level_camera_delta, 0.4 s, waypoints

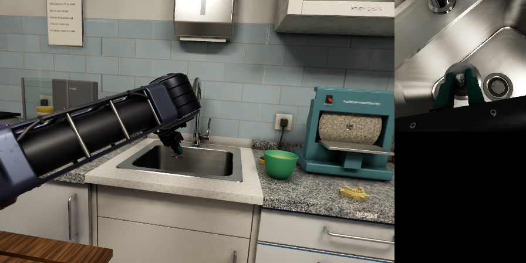R -74 328 1187, 37 80 48, 79 0 -61, 19. Camera 499, 1 19 98, 100 -6 0

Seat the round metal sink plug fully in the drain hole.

R519592456500518500481
